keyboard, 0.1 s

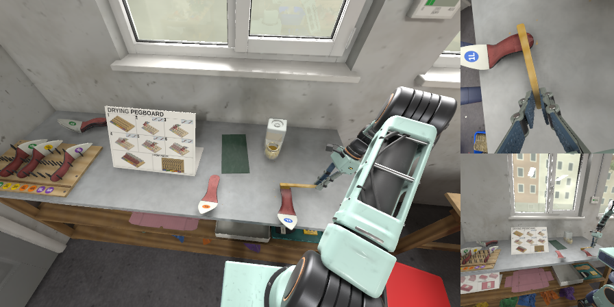R 395 714 444, -39 91 -16, 7 21 98, 13. Base. Head 6 49. Camera 763, 0 75 66, 100 0 0

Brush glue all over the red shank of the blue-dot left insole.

> a5 f1 x3
